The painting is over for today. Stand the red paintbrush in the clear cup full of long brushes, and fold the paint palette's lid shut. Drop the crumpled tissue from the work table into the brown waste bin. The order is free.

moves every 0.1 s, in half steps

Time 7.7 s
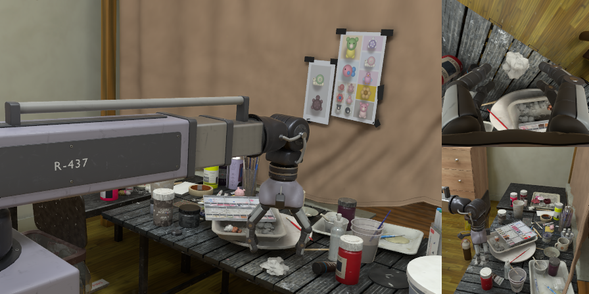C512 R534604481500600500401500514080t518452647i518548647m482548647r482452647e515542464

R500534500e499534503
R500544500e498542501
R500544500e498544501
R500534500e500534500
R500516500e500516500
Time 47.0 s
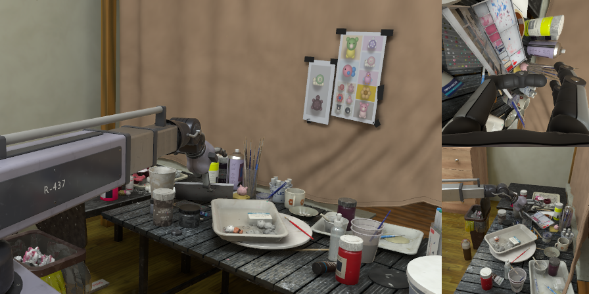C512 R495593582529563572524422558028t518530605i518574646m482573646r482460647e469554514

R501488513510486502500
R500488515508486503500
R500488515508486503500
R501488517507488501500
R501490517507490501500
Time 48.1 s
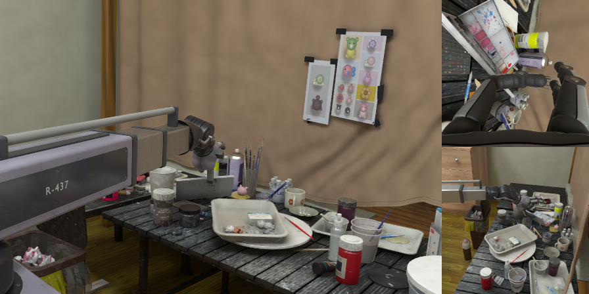C512 R495589587516557580518418554028t518530605i518574646m482573646r482460647e476554514

R498510501493488499500
R498512501493486499500
R498512501493486499500
R497512499491484499500
R497512499491484499500
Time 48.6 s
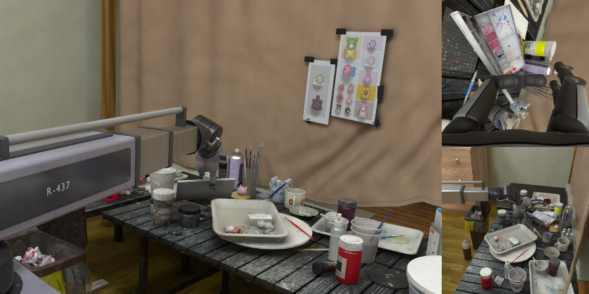C512 R494593587505563578509422562028t518530605i518574646m482573646r482460647e480554516

R498510501493484499500
R497510499493484499500
R495510498493484499500
R492510497493484499500
R492508497495484498500
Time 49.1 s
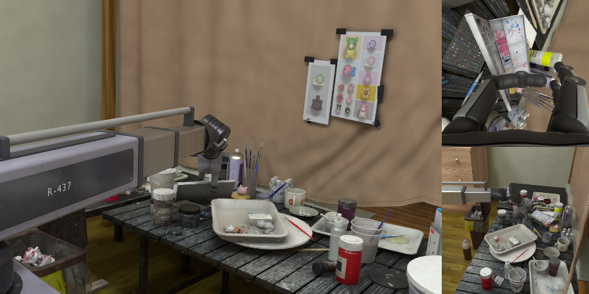C512 R493596586495568574497426568028t518530605i518574646m482573646r482460647e485554518

R492508497495484498500
R491508495495484498500
R491508495495484498500
R492506497495486498500
R495504498497488499500
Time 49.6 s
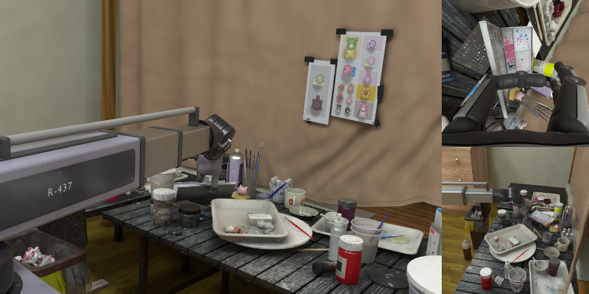C512 R490598585486571569486429569028t518530605i518574646m482573646r482460647e488554520

R497502499
hold
hold
Rm500497500r500504500
Rm500495501r500510501
Rm500484504r500515498
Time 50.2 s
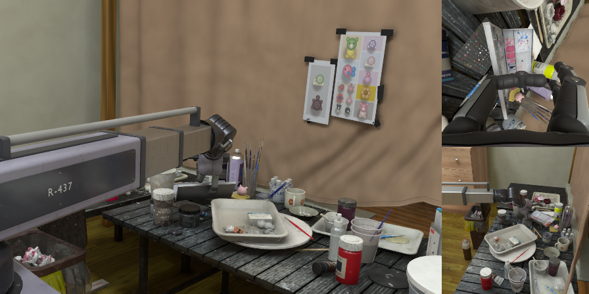C512 R490598585485571569485430569028t518530605i518574646m482571647r482463647e488554520

Rm500484504r500515497
Rm500484503r500515497
Rm500484502r500514496
Rm500484501r500513496
Rm500484501r500512496
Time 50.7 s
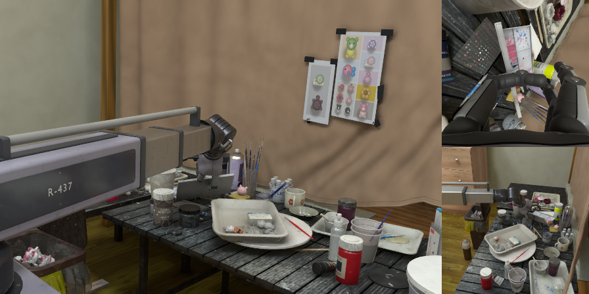C512 R490598585485571569485430569028t518530605i518574646m482548651r482485643e488554520

Rt500499497m500484500r500511497
Rt500498498m500484499r500510497
Rt500498498m500484498r500510497
Rt500499497m500484497r500510497
Rt500499496m500485497r500509497
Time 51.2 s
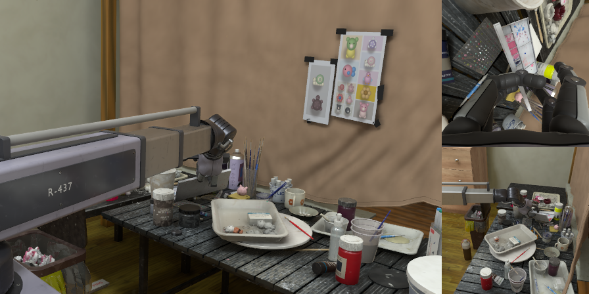C512 R490598585485571569485430569030t518528603i518574646m482527650r482498639e488554520

Rm500485496
Rt500500498m500485495r500506497
R499500498m500485495r500508496
R499500494m500485495r500511494
R500500489m500486494
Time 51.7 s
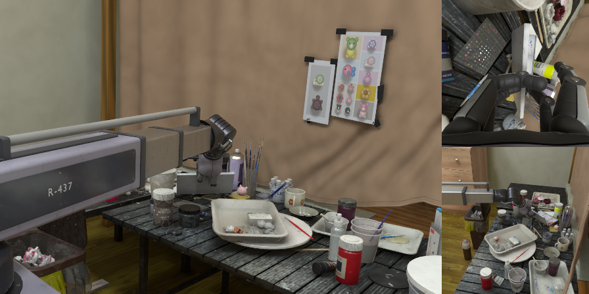C512 R490598585485571569485430569030t518528599i518574646m482515647r482503638e488554520

R501500487t500500501r500511493
R501500487r500512491
hold
hold
hold
hold
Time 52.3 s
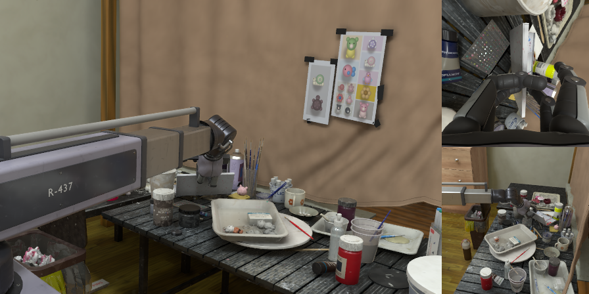C512 R490598582485571569485430569030t518528599i518574646m482515647r482504637e488554517

R500496500
R500484500e500484500
R500466500e501468497
R500452500e500458496
R500442500e501454493
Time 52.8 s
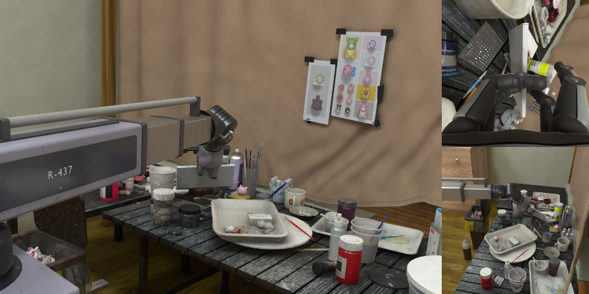C512 R490590582485570569485429569030t518528599i518574646m482515647r482504637e488548517

R500442500e501456493
R500446500e500456496
R500452500e500458500
R500464500e500458504
R500480500e500476504
